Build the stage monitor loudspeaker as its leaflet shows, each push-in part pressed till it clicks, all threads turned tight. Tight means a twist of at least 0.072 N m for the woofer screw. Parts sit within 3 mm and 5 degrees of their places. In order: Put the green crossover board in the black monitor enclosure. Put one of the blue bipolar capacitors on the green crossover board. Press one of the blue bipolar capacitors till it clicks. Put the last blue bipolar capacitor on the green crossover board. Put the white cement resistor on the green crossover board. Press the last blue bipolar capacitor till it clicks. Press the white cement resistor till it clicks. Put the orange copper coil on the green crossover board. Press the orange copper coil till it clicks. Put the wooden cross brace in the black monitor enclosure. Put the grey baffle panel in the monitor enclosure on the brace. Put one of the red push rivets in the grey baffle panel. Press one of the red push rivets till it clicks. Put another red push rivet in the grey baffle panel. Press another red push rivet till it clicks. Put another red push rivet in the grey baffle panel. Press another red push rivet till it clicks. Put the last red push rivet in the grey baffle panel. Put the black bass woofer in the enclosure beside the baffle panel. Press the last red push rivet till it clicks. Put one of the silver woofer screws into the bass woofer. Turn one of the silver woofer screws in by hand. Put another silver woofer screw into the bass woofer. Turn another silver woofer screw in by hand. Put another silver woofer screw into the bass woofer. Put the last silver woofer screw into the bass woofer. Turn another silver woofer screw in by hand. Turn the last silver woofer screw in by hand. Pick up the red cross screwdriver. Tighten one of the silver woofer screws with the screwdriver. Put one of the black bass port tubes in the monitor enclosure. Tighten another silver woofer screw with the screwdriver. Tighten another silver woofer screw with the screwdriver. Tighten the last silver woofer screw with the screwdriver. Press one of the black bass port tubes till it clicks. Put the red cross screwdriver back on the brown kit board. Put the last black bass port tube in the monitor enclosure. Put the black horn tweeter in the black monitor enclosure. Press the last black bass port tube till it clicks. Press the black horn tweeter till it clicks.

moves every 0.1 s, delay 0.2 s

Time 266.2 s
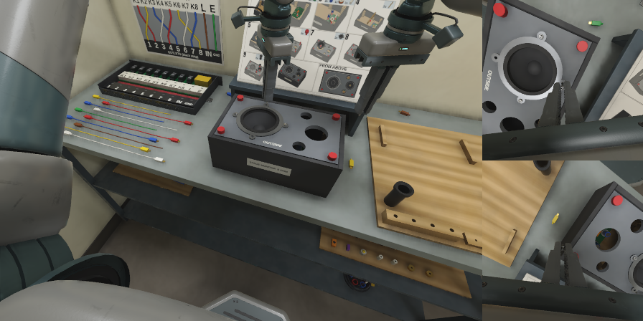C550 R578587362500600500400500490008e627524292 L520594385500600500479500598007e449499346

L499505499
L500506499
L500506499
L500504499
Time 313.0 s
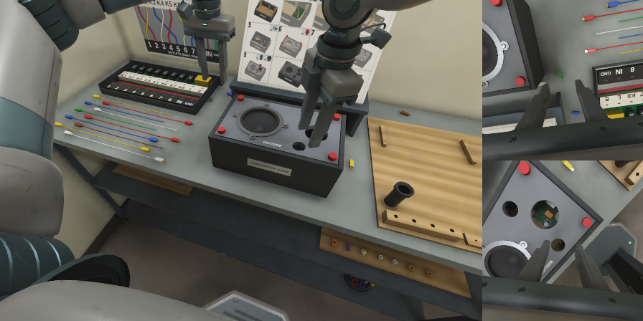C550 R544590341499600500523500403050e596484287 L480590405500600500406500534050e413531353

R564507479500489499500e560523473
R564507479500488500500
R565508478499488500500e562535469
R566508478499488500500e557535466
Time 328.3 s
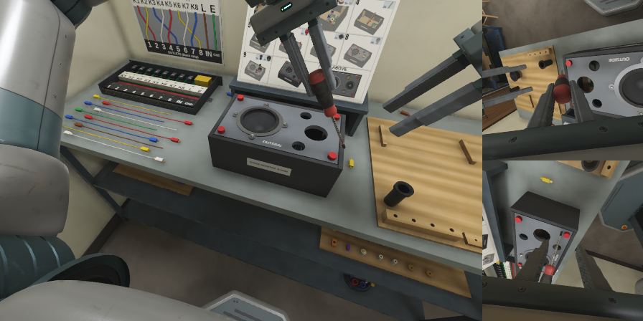C550 R575571331456589515485509402054e649505248 L541560345548586483419551529028e424522354

R539549483497488481500 L485479518509500522500e538462488
R539549483497488481500 L486481516509500522500e540467488
R537550485496488482500e502516513 L488487512509500522500e541471487
R532549487496488482500e501518518 L490490509508497521500e540475487
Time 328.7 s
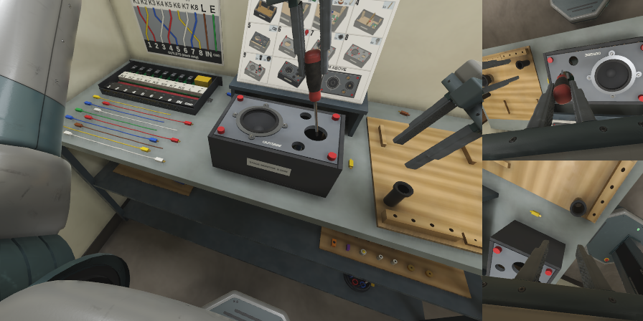C550 R590589325476597508501508400054e650508249 L536554351523597491409525532028e436508350

R521542490496490485500e498516522 L493495504504480515500e528479488
R511531495497492488500e496512522 L496497502502460508500e515482489
R502517498498496493500e496509517 L497499500501445502500e504483489
L497499499500441500500
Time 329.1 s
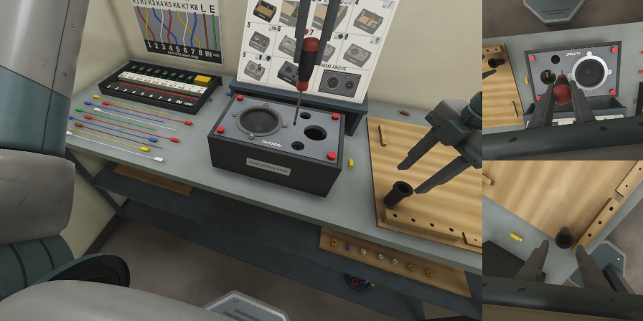C550 R600606321495600501515502401054e650513253 L533551354501600499402501521028e448498346

L498499499500440499500e501483489
R500499499 L499498499500440500500
L500499499500440500500e503481486
L500499499500440500500
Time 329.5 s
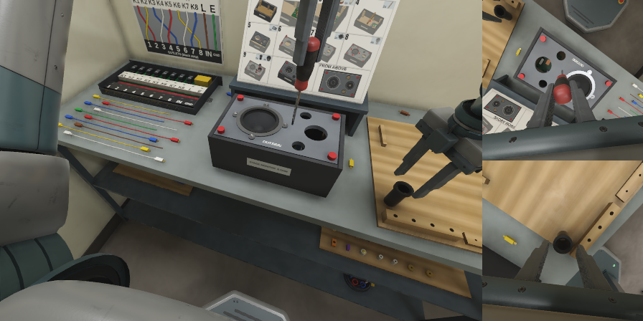C550 R600609321500600500518500402054e650515257 L533551354500600500412500452028e449492342

L499499499500440500500e504481485
L498499499500440500500
L498499499500440500500e506481483
L498499499500444500500
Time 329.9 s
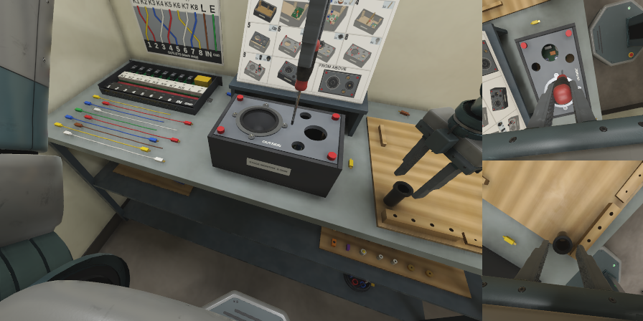C550 R601609321500600500518500402054e650515257 L533551354500600500467500406028e450485337

L499498499500461500500
L499498499500480500500
hold
hold
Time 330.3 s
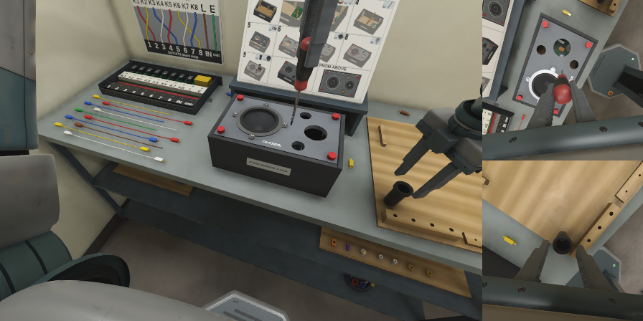C550 R601609321500600500518500402054e650515257 L533551354500600500526500404028e451479331

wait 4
R498499499 L498499500
hold
hold
L498499499
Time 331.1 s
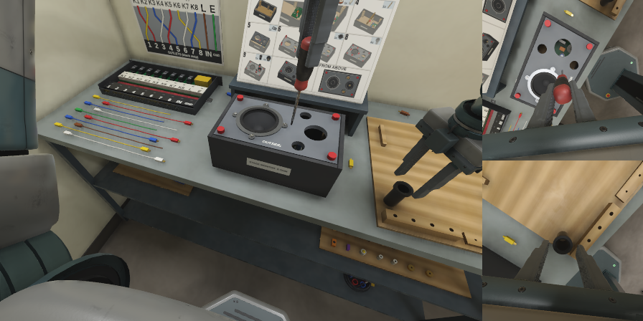C550 R601609321500600500518500402054e650515257 L533551354500600500529500404028e451479331

hold
hold
R499505500 L499499499500476500500e505492492
R499512500 L499499499500453500500
R499517500 L499499499501436500500e512479477
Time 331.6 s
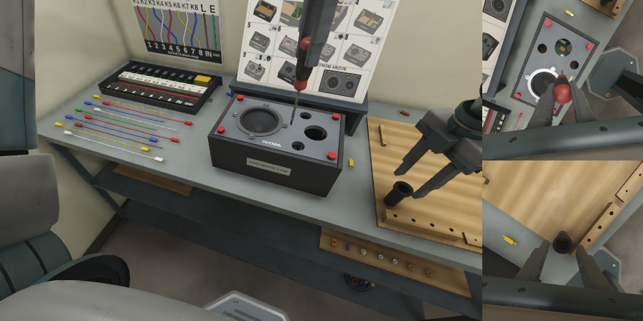C550 R600609321500600500518500402054e650515257 L533551354500600500529500404028e451479331

R499517499 L499498499501437500500
R499511499 L499498499501456500500e511486482
R499505499 L498498499500478500500
hold
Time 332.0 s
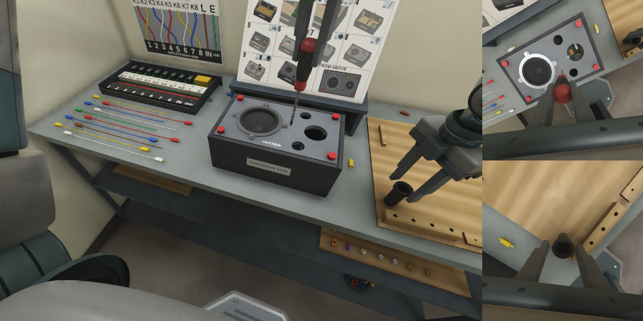C550 R600615321500600500518500402054e650517259 L533551354500600500585500447028e453472324

hold
hold
R499499499500500499460
R499499499500500499460 L499499499
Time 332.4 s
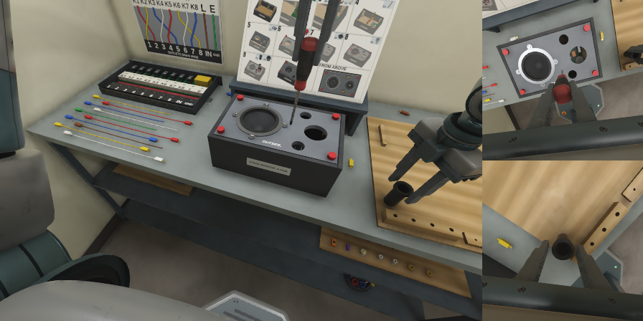C550 R600616321500600500518500402054e650518259 L533551354500600500590500457028e455470321

R499499499500500500460
R499499500500500500490
R499499500500500500490
R499499500500500500490
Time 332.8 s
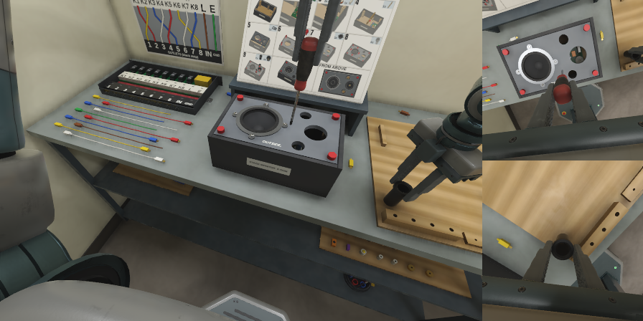C550 R600616321500600500518500402040e650518259 L533551354500600500590500457028e455470322

hold
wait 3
R499491499 L497498505500491500500e499506508
R498482500 L496498511500483500500e496513516
R494468507 L494501520500477500500e494520524
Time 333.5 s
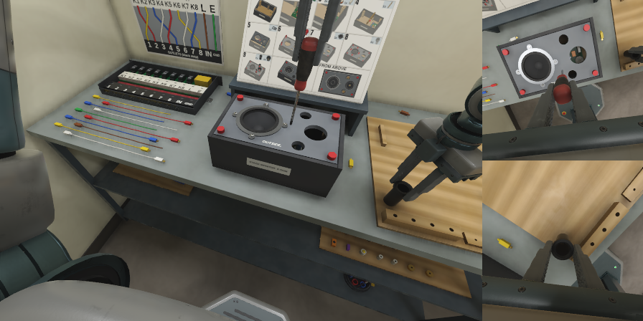C550 R600616321500600500518500402040e650518259 L533551354500600500590500457028e455470322

R490459514 L492506525500477500500e494525527
R485453522500499499500 L493511520500476499500e494524525
R483452526 L495513510500474499500e494523522
R481452528 L498509501501466500500e497515514
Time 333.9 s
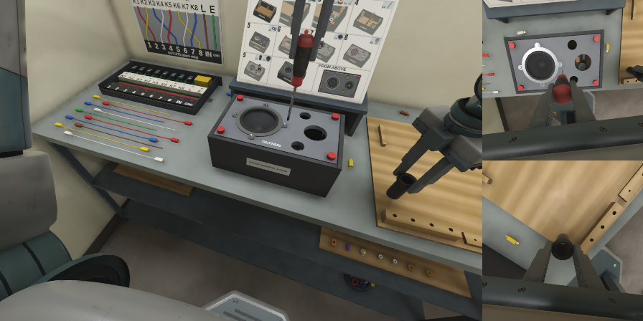C550 R599607324500600500518500402040e648514259 L532552360500600500598500478028e453476328

R480452528 L499503498500456500500e500510510
R481454528 L500499498500448500500
R482456528 L499499499500445500500e502502502
R485465522500499500500 L499499499500445500500e502502502
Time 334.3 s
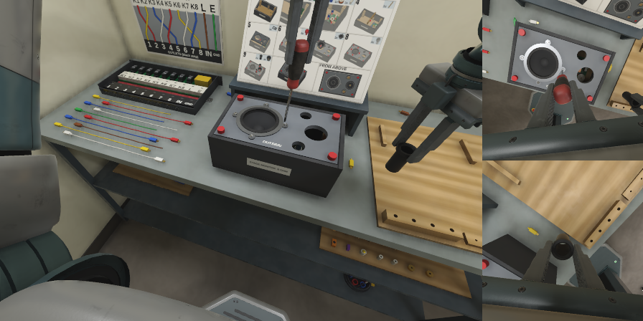C550 R593591333500600500519500402040e641505265 L531555362500600500598500518028e451481333

R489474516 L499499499500445500500e501504503
R493486508 L499499499500445500500
R497493503 L499499499500445500500
L500498499500445500500
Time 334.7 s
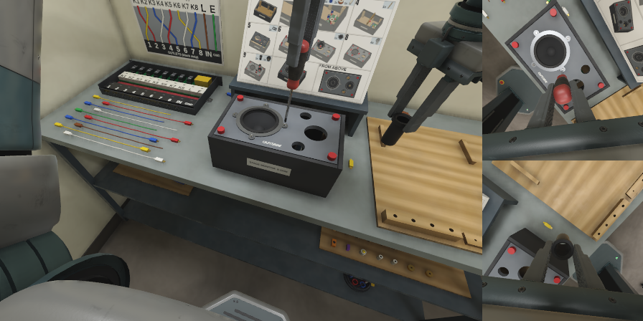C550 R588578341500600500519499402040e634500270 L531556362500600500566500575028e451481333

L500498499501448500500e511485485
L499499499501464500500
L499499499501482500500
hold
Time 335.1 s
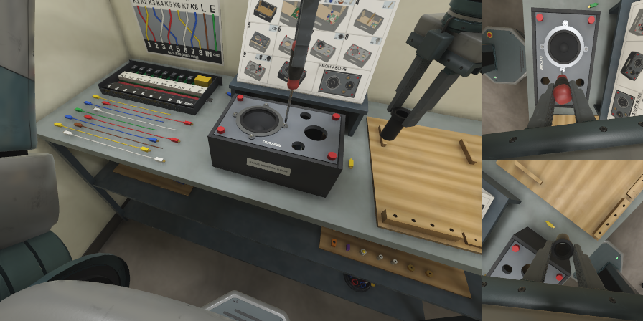C550 R587576342500600500520500402040e633499271 L531555363500600499505501600028e453477329

L499499499500499500500
hold
hold
L499500500
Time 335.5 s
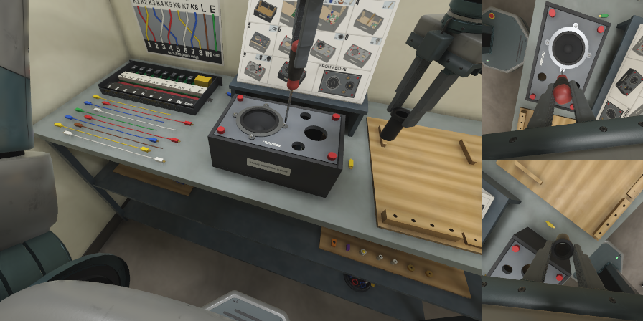C550 R587576342500600500519500402040e633499271 L531556362500600500489500599028e454475327

L499503500
L499506500
L499508500
hold
L499502499
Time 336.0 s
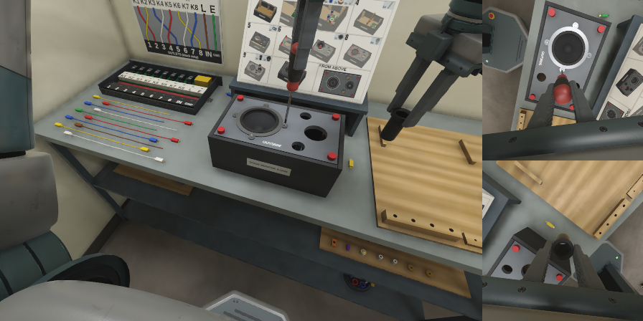C550 R587576342500600500520500402040e633499271 L531557363500600500489500599028e454476328

hold
hold
L499502499499522500500
L499503499499545500500e495518517
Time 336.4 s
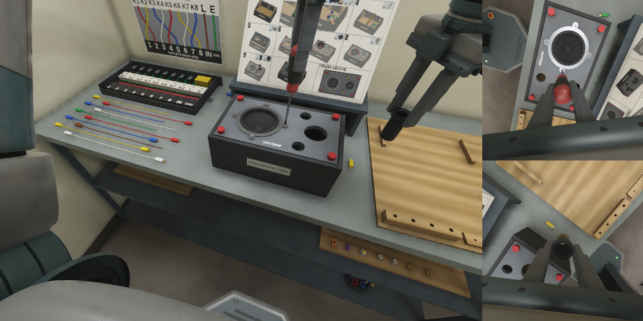C550 R587576343500600500519500402040e633499271 L531558363500600500489500599028e454476328

L499503499499563500500
L499503499499567500500e492525523
L499503499499568500500
L499503499499568500500e494525521
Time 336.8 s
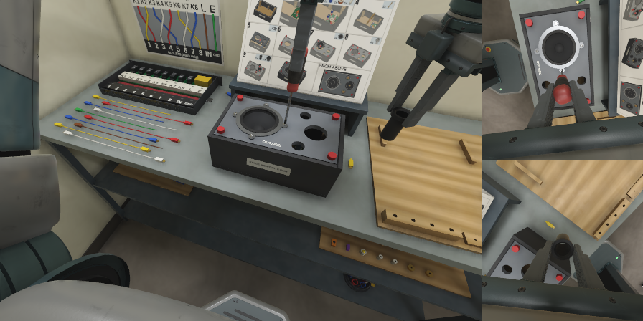C550 R587576343500600500519500402040e633499271 L531558363500600501540500592028e452480332

L499503499499568500500
L499502499499568500500e497524518
L499502499499568500500
L499502499500568500500e499523516
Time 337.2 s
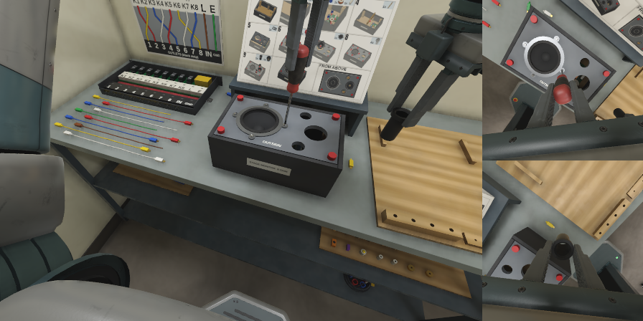C550 R587576343500600500519500402040e633499271 L531558363500600500594500533028e449487338

L499502498500568500500
L498502498500568500500e500522514
L498502499500568500500
L498502499500568500500e501521512
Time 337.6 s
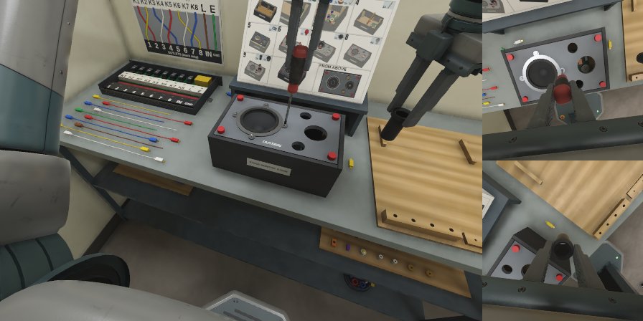C550 R587576343500600500519500402040e633499271 L531558363500600500593500462028e448495344

L498502499500568500500
L498502499500568500500e502520511
L498502499500568500500
L498502500500568500500e503519510
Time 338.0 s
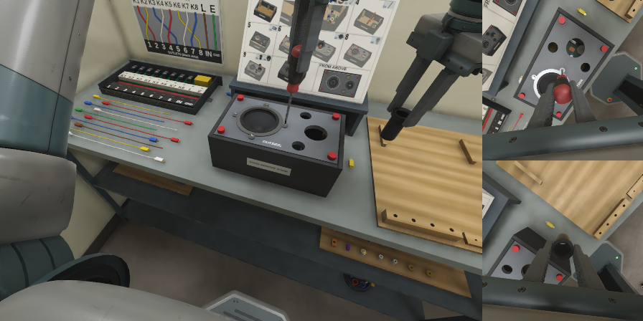C550 R587576343500600500519500402040e633499271 L531558362500600500525500403028e448501348

L498502500500568500500
L499502500500568500500e504518508
L499501500500568500500
L499501500500568500500
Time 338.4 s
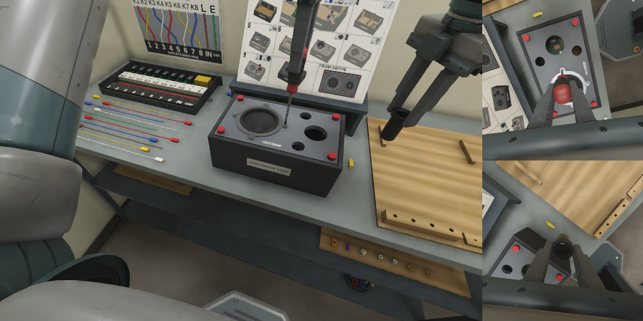C550 R587576343500600500519500402040e633499271 L531558362500600500446500416028e448507351

L498501500500568500500e504518507
L498501500500567500500
L498501500500567499500e503515506
L499501500500568500500
